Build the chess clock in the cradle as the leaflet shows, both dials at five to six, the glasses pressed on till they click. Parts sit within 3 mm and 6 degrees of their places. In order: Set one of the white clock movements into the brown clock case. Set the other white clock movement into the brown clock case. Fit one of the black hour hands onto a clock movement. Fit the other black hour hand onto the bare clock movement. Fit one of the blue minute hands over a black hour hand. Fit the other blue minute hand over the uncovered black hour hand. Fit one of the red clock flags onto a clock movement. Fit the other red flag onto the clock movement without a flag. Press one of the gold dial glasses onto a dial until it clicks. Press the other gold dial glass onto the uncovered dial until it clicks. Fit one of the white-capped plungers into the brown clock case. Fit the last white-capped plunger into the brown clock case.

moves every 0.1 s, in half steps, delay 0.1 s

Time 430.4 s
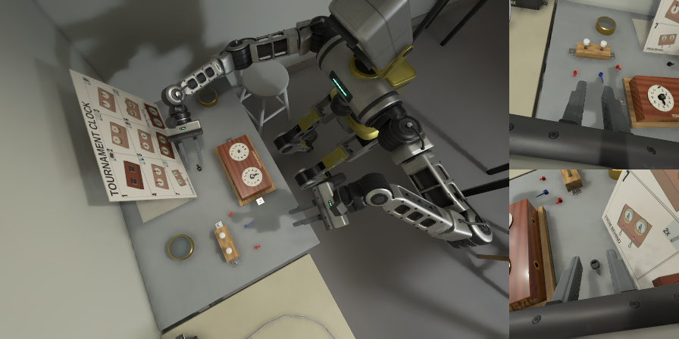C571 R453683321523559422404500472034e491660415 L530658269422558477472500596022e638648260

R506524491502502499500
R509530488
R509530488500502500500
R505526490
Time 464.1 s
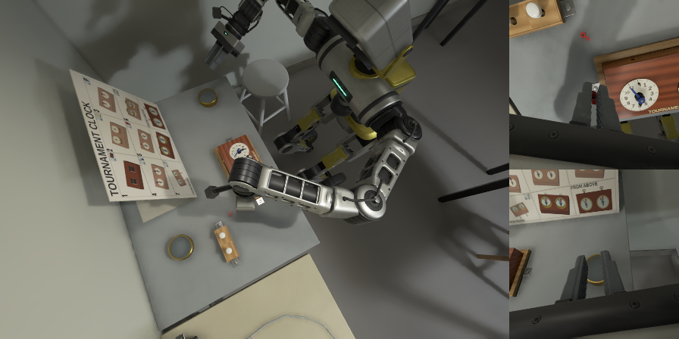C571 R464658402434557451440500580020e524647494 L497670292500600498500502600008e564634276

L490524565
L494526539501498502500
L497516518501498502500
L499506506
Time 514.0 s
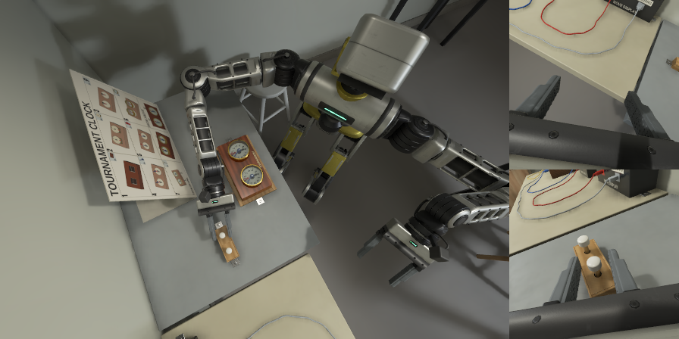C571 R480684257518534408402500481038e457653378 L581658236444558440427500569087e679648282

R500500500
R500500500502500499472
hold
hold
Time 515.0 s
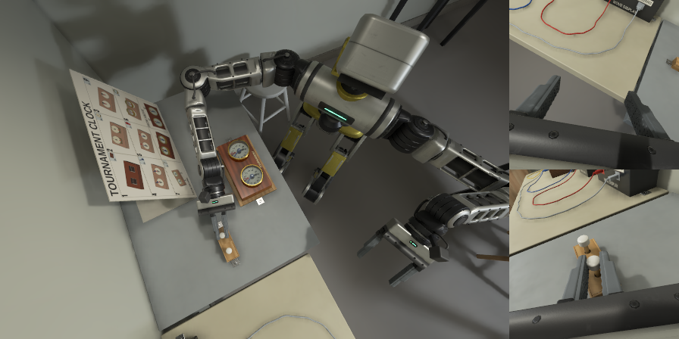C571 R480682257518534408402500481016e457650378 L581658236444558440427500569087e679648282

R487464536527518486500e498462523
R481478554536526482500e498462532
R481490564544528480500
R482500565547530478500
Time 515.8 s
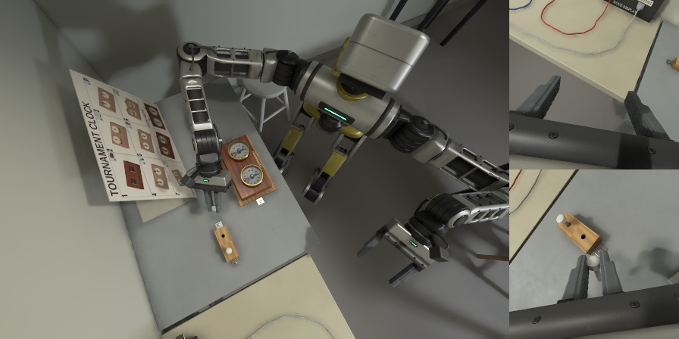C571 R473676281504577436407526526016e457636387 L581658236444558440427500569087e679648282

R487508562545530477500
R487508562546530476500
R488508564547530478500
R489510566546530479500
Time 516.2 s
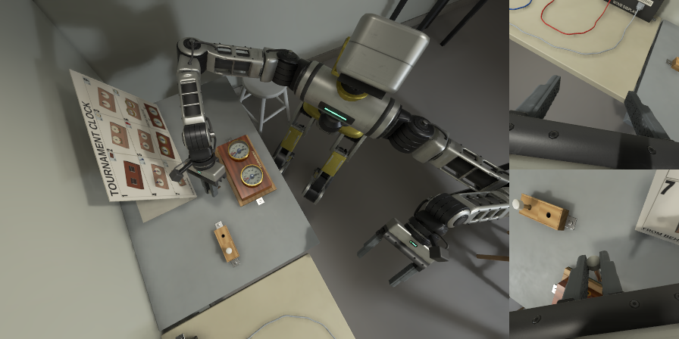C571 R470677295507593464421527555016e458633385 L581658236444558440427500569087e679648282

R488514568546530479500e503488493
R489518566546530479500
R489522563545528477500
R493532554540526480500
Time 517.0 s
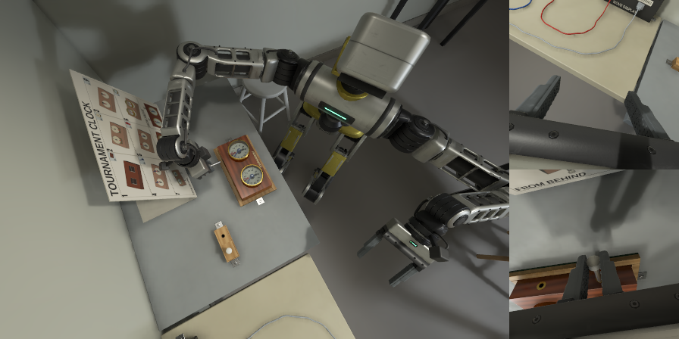C571 R467688317530594514455501589016e458635381 L581658236444558440427500569087e679648283

hold
hold
R504502500497498499500
R508502502
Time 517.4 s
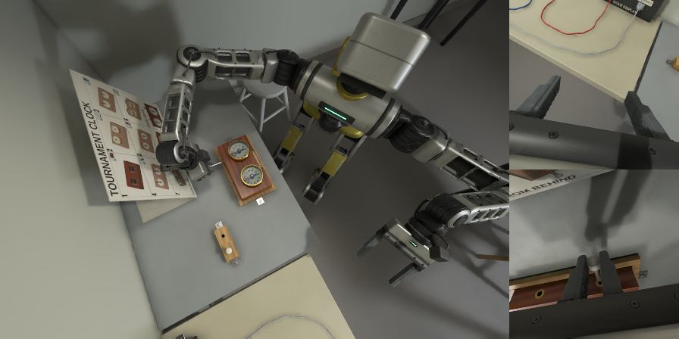C571 R467689318531594516456500590016e458635381 L581658236444558440427500569087e679648283

R508500505
R507500503
R507500503
R507500503
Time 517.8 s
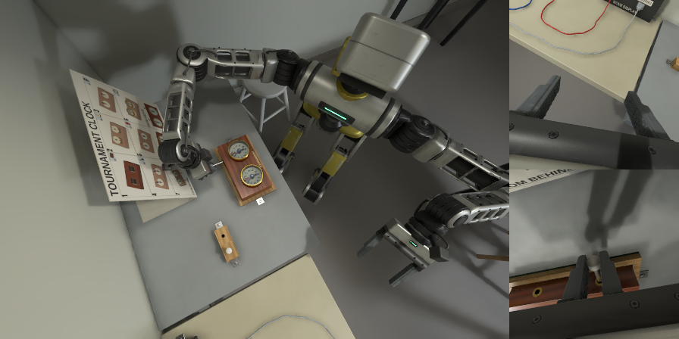C571 R469689318531594515455500590016e457635382 L581658236444558440427500569087e679648283

R507498503
R507500503
hold
hold
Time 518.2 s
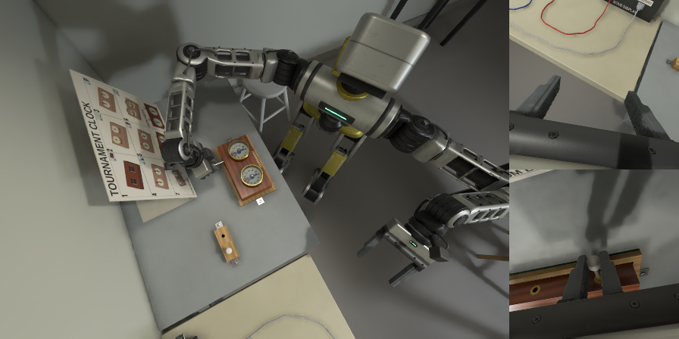C571 R470689319531594515455500589016e457635383 L581658236444558440427500569087e679648283

R500500500
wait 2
R506500501
R510500505
R514500508
R517500508
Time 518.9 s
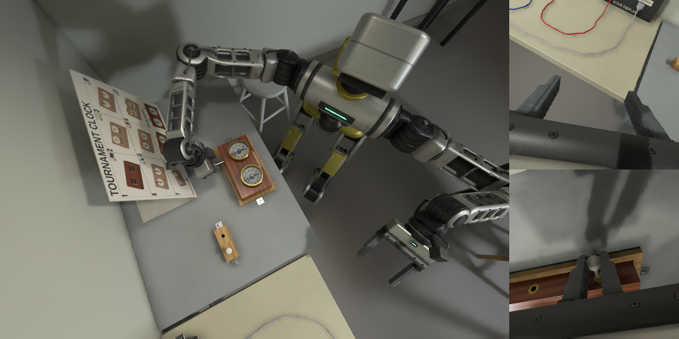C571 R471689320531594515455500590016e457635384 L581658236444558440427500569087e679648283

R516500507
R514500508
R511500507
R509500504
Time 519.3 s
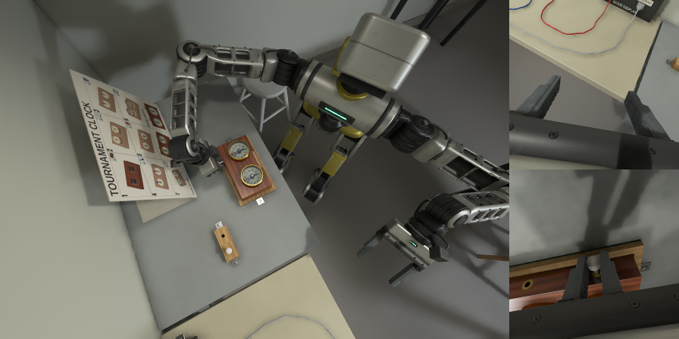C571 R475689321531594515455501589016e457635385 L581658236444558440427500569087e679648283

hold
R503500501
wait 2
R503500501501500497512
hold
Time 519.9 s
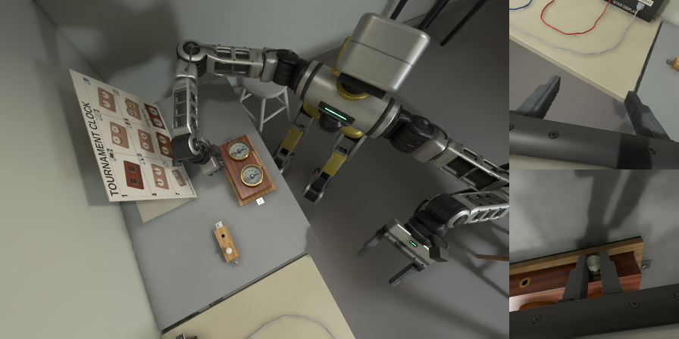C571 R475689322531594515456500590016e457635385 L581658236444558440427500569087e679648283

R503500501500498500500
R503500501500498500500
R499490498
R493474497
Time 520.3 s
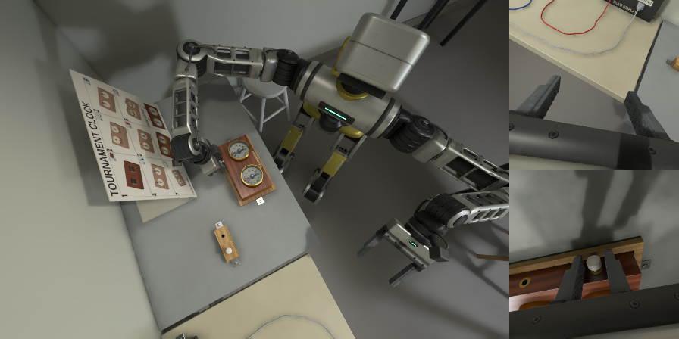C571 R475689322531594515455501590028e457635385 L581658236444558440427500569087e679648283

R487458487493496504500
R487450471480488510500e506474499
R492452453469478514510
R499466437460472520500
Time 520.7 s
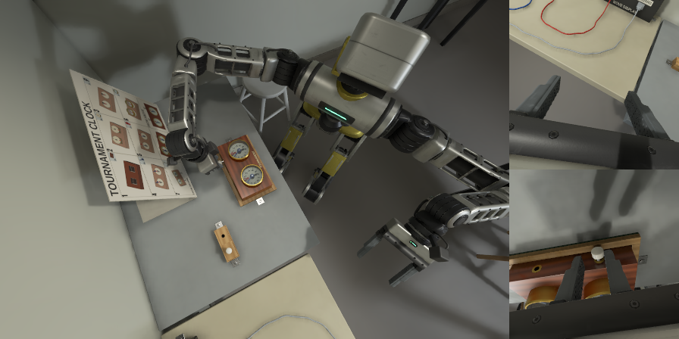C571 R473680317526596508450507586028e458631385 L581658236444557440427500569087e679648283

R504480427455470523500
R506486426455472523500
R509490426454472521500
R510492428454470521500
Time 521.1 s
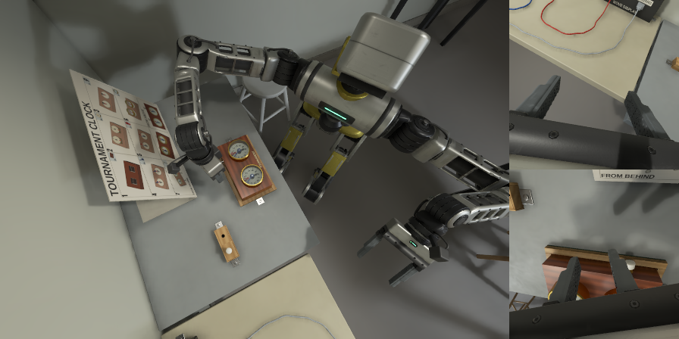C571 R474675302512597480430522568038e458630384 L581658236444558440427500569087e679648283

R511492430454470521500
R512494432455470523500
R510494433454470524500e496514505
R512496432453470522500e497514502
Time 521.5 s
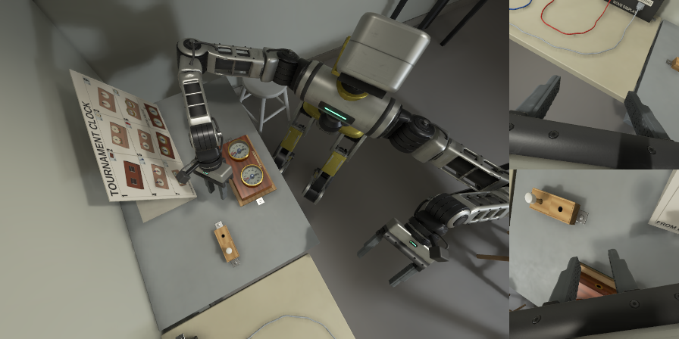C571 R476674288505588454415528544038e458632383 L581658236444558440427500569087e679648283

R515494432454472521500
R515494432454472521500
R515496429454470521500
R517498428454470521500
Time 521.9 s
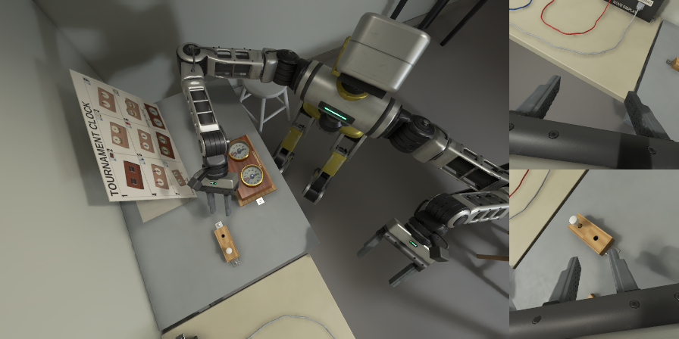C571 R480672271506565424403521511038e457638381 L581658236444558440427500569087e679648283

R516500431457472522500
R516502438462476519500
R513506449469480514500
R510512463476484510500
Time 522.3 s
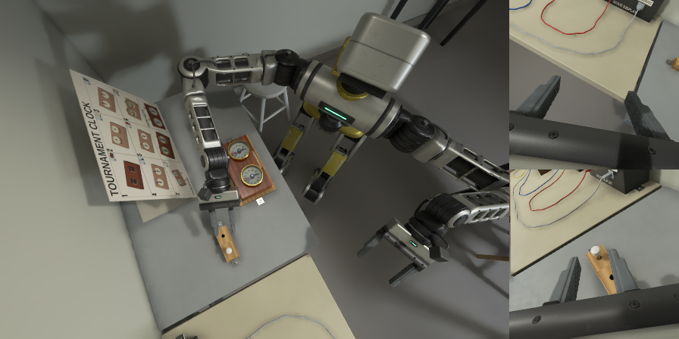C571 R484672257514541410401506487038e457645375 L581658236444558440427500569087e679648283

R505510478485490507500
R501506490
hold
hold
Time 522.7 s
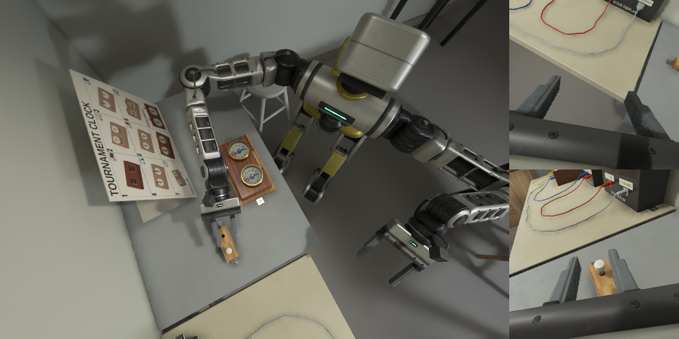C571 R485674253519534408402500480038e458647373 L581658236444558440427500569087e679648283

hold
hold
hold
R498500501
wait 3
R500512488
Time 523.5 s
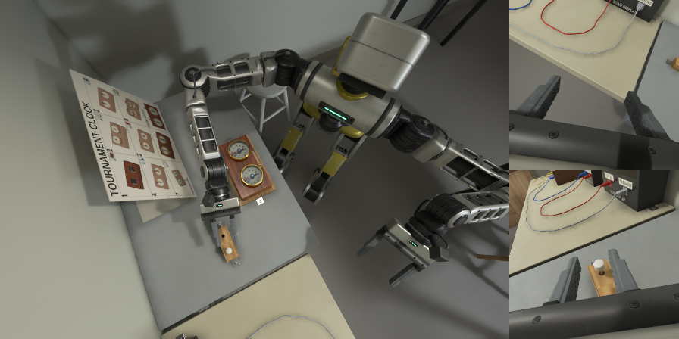C571 R484674253519534408402500480038e458647373 L581658236444558440427500569087e679648283

R499526479
R502534477
R504530479498502501500e505520478
R503524482e507516481
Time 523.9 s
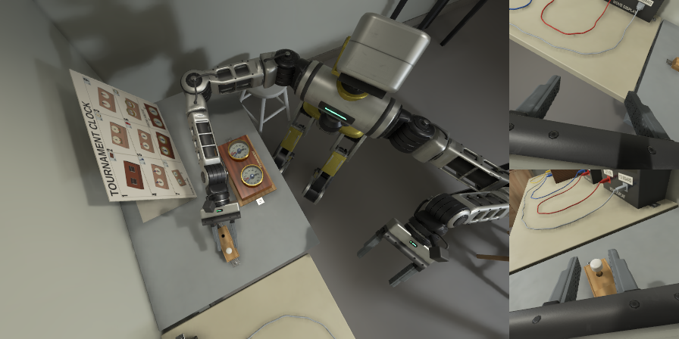C571 R485680249518534408402500480038e459651369 L581658236444558440427500569087e679648283

R502518487e504516488
R500510493e503512493
R500510496
R500504496
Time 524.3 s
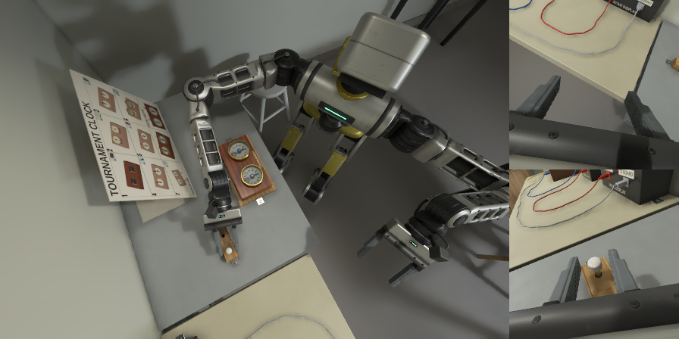C571 R485683246518534407402500481038e460653367 L581658236444557440427500569087e679647283

R501504497
R502502499
R500500500500500500471
R500500500
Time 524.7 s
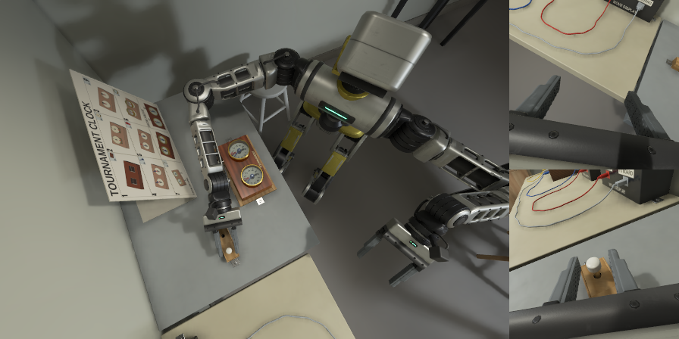C571 R485684246518534407402500481033e460654366 L581658236444558440427500569087e679647283

hold
hold
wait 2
R500482500500500500504
R499464503503502498500
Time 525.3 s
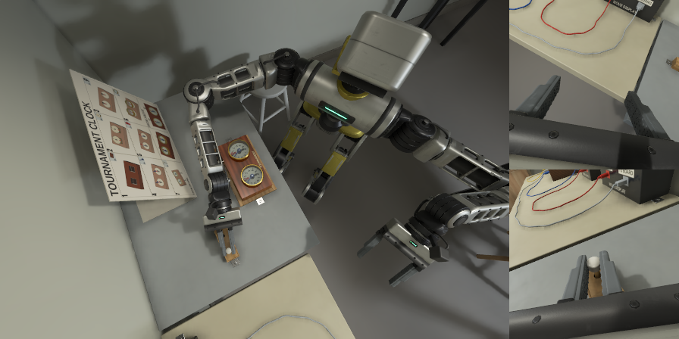C571 R485684246518534408402500481016e460653366 L581658236444558440427500569087e679647283

R497458514515510493500
R492464526527518486500e497452511
R487478541536524482500e498450515
R487492551541528479500e499456517
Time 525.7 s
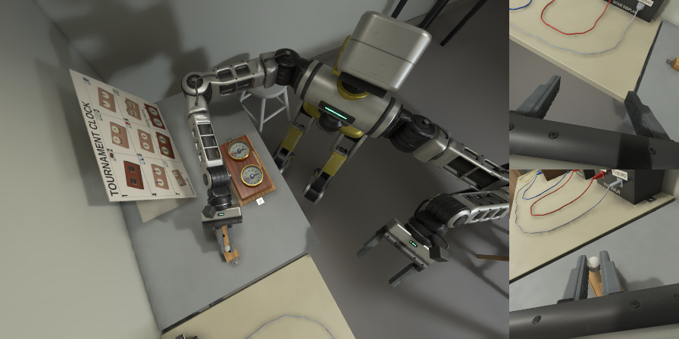C571 R484675250512545411401509491016e459643369 L581658236444557440427500569087e679647283

R487500555545530477500e502462511
R490502556545530477500e505462504
R490506556546530479500
R490508556546530479500
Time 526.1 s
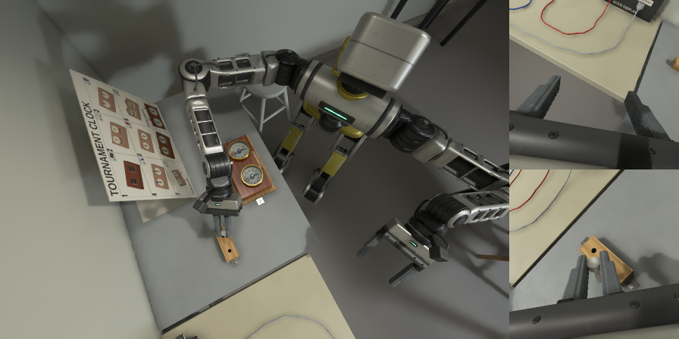C571 R481675262504570429405524519016e460635370 L581658236444558440427500569087e679648283

R490506553545530477500
R492506552545530477500
R491508555546528479500
R492512556546528479500
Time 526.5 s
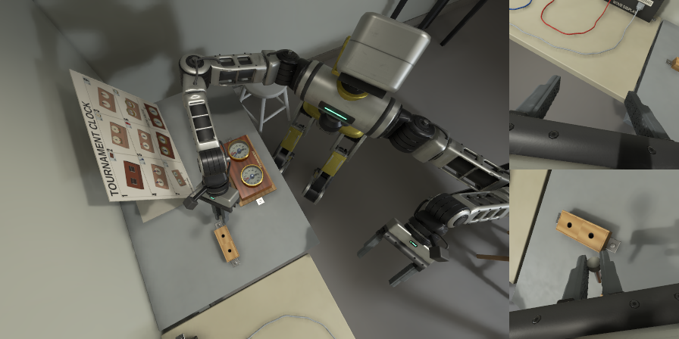C571 R479677274504590456417528548016e462631368 L581658236444558440427500569087e679647283

R494514555546530479500
R494516555546530479500
R495522553545530477500
R497528549543530478500
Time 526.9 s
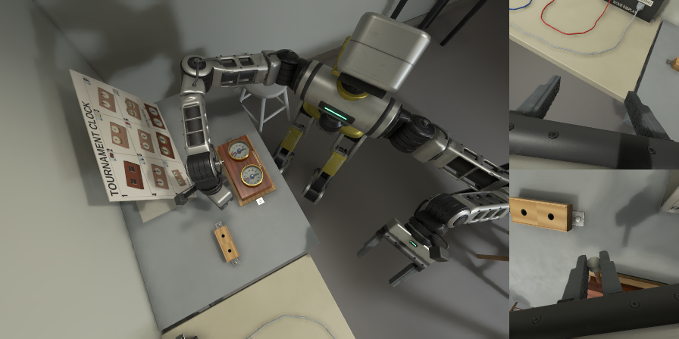C571 R478680286513598487435519573016e463631364 L581658236444558440427500569087e679647283

R498534539540526480500
R501536528534522483500
R501532516526518489500
R501524509518512491500
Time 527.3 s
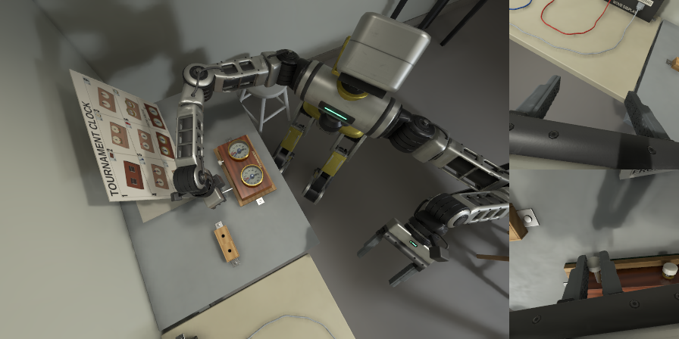C571 R478687294527596510452504588016e464635359 L581658236444558440427500569087e679648283

R502512503510506496500
hold
hold
hold
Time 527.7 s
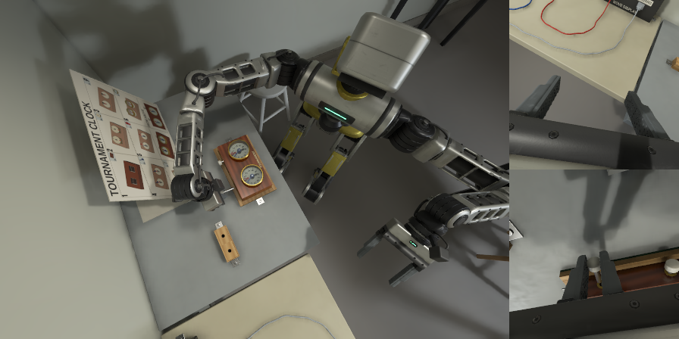C571 R478689294530594515456500590016e465636358 L581658236444558440427500569087e679647283

R502500503500496496500
R506500506500494496500
R505502504
R507500503
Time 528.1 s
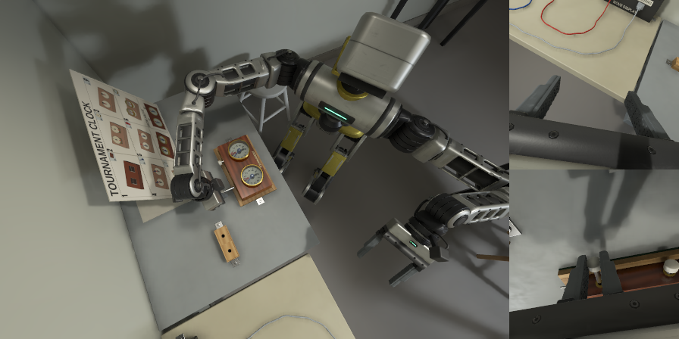C571 R479689295531594516453501588016e465636358 L581658236444558440427500569087e679648283

R507500503499500498500e499492503
R507500503
R507500503500500500500
R507500503
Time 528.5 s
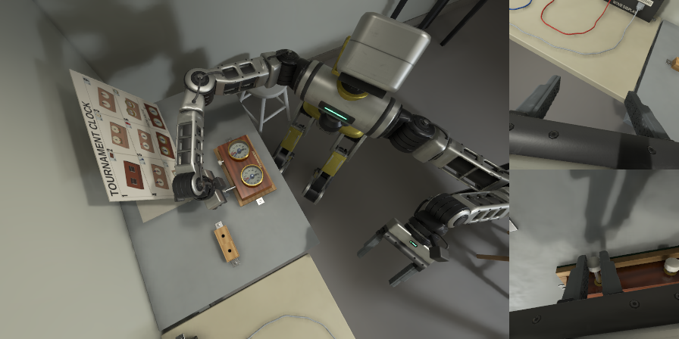C571 R480690296532594515453501588016e464635359 L581658236444557440427500569087e679647283

hold
hold
hold
R505500504
R510500505
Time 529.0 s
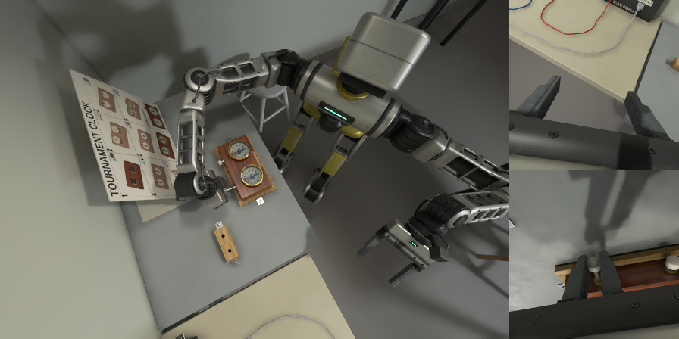C571 R481690296532594515453501588016e464635360 L581658236444558440427500569087e679647283

R514500508
R517500508
R517500508
R514500508
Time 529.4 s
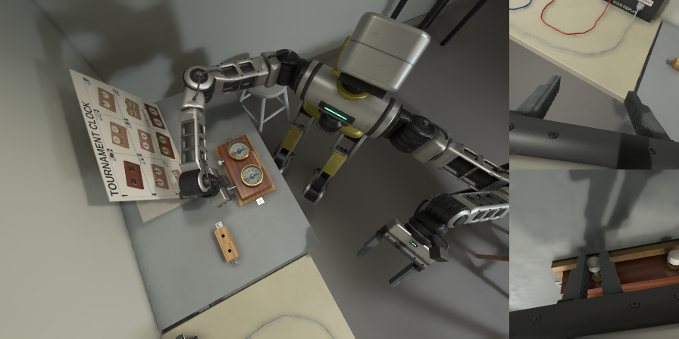C571 R484690297531594515453501588016e464635361 L581658236444558440427500569087e679647283

R510500505
R509500504
hold
R501500502
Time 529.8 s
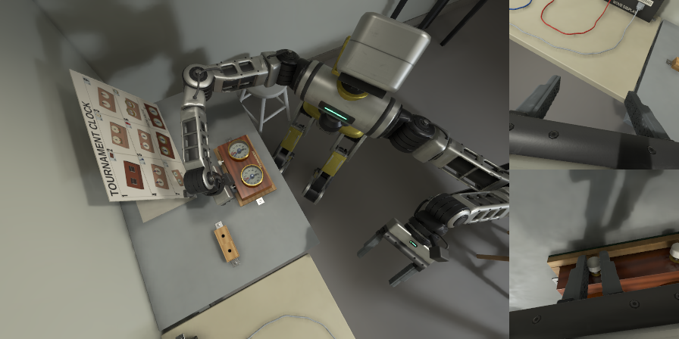C571 R486690299532594515453501588016e463635362 L581658236444558440427500569087e679647283

hold
hold
R500500500500500500512
hold
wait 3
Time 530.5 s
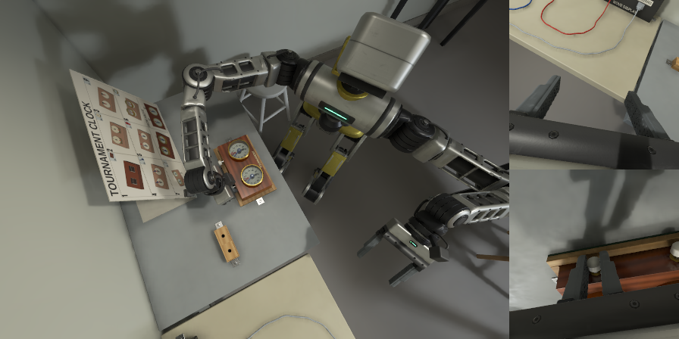C571 R486690299532594515453501589029e463635362 L581658236444558440427500569087e679647283

hold
R500496500
R496482498
R490466495498498501500
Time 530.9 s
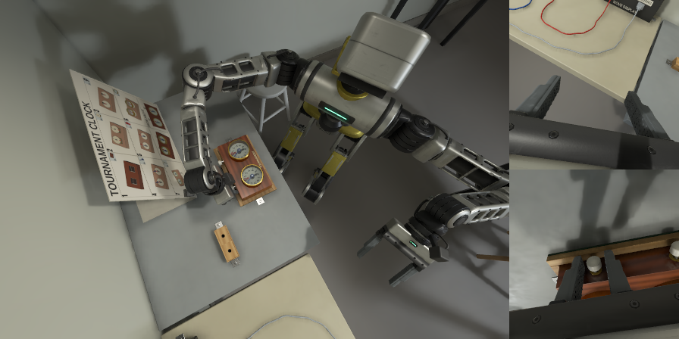C571 R486688299532594515453501588028e463634362 L581658236444558440427500569087e679647283

R484450493490494511500
R481440493479488520532
R479434496470482528500
R476436503464480534500
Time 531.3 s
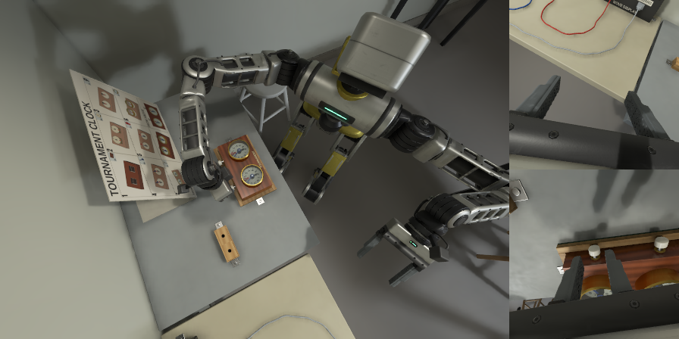C571 R482676297518598504445507584060e463627367 L581658236444558440427500569087e679647283

R473440510463480535500
R469448514461478536500
R464458522461478536500
R461466529461478536500
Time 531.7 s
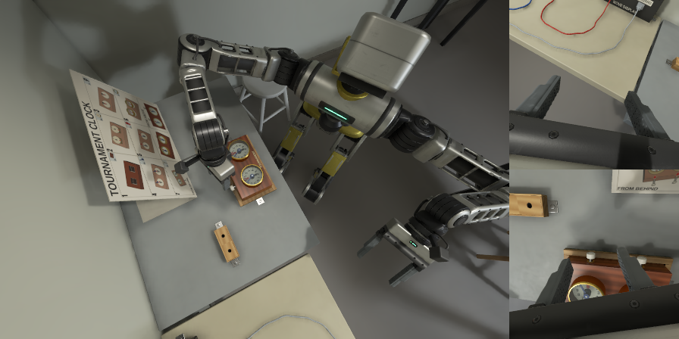C571 R476665300495598479432512572060e462623378 L581658236444558440427500569087e679647283

R460476534463478535500
R460484539464478536500
R460490541464478536500
R459494544463480535500
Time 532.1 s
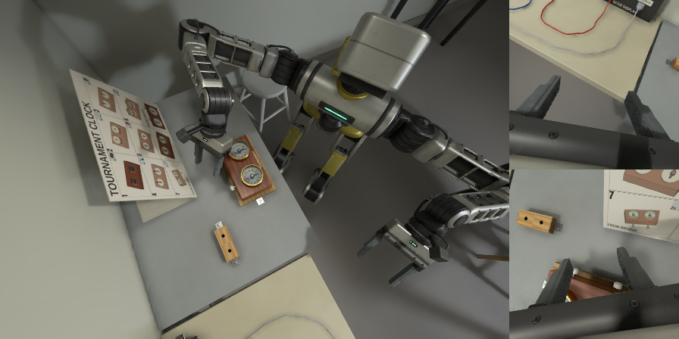C571 R468660307476583450418510556060e459629399 L581658236444558440427500569087e679647283

R462494542467482530500
R468494539472484527500
R474496530478488521500
R481496523485492514500
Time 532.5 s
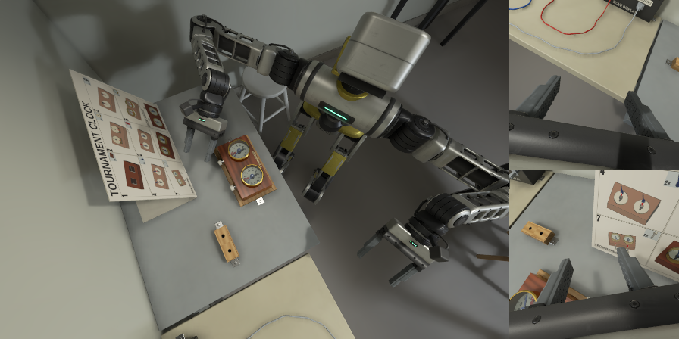C571 R459659317467560427409502542060e463645425 L581658236444557440427500569087e679647283

R488498512493496507500
hold
hold
hold
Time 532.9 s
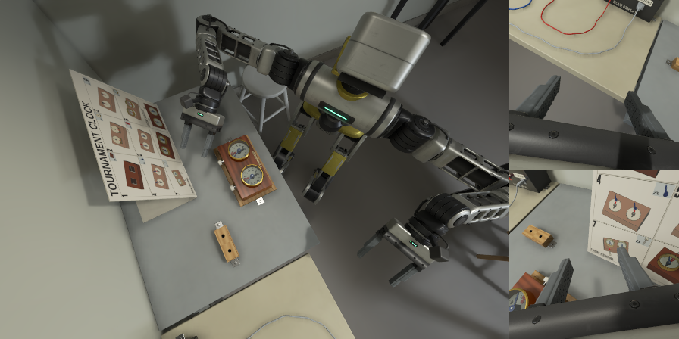C571 R458658319467557425409501540060e465647428 L581658236444558440427500569087e679647283

hold
hold
hold
hold
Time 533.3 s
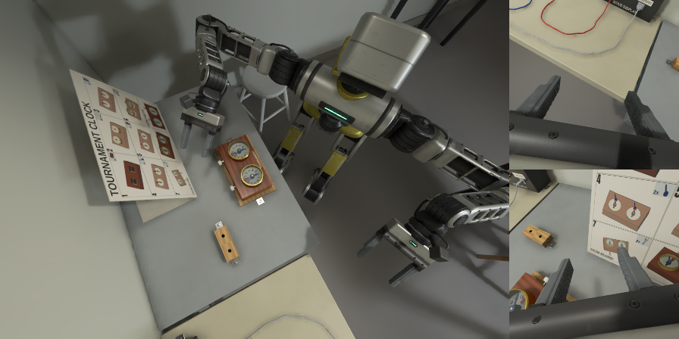C571 R458658319467557425409501541060e465647428 L581658236444558440427500569087e679647283

hold
hold
hold
hold
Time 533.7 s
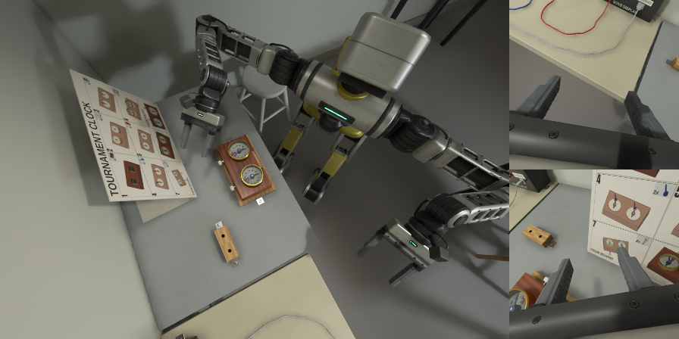C571 R458658319467557425409501541060e465647428 L581658236444558440427500569087e679647283

done
